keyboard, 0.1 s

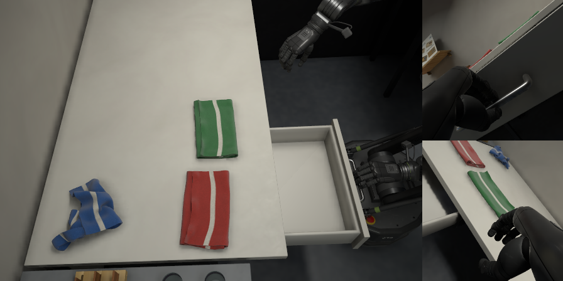R 259 906 904, -12 99 -7, -84 -14 -52, 40, tips 15 19 124, 21 74 125, 4 74 125, -12 75 121, -28 77 109. L 466 1129 571, -67 74 -2, 74 67 1, 0, tips 15 -38 124, 21 -53 125, 4 -52 125, -12 -56 121, -28 -53 109. Base. Camera 1833, -3 84 55, 100 4 0

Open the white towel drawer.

L> d3 w1
